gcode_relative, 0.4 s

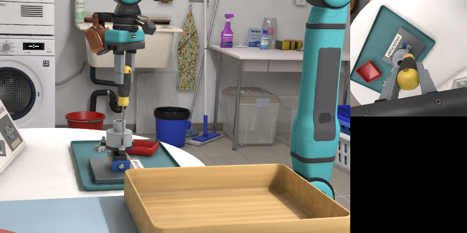R 598 6 981, 0 1 -100, 72 70 1, 31. Camera 874 1430 1217, -27 -94 -22, -96 27 5

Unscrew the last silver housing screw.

G91 G1 X1.3 Y1.6 Z0.1 A-0.3 B0.2 C-46.5 S22.7
